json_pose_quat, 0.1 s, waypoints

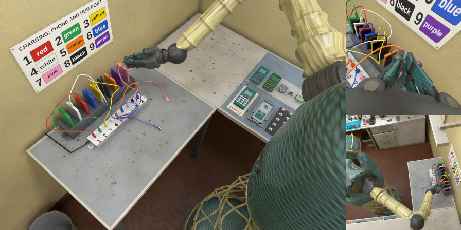R 775 -397 228, 89 15 -44, 23 -97 12, 6. Camera 381 350 1117, 11 -52 -84, -94 -32 7
{"arm": {"position": [0.775, -0.397, 0.228], "rotation": [0.010, -0.837, -0.130, -0.531], "gripper": 0.006}}

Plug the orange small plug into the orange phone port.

{"arm": {"position": [0.801, -0.382, 0.227], "rotation": [-0.048, -0.825, -0.030, -0.563], "gripper": 0.007}}
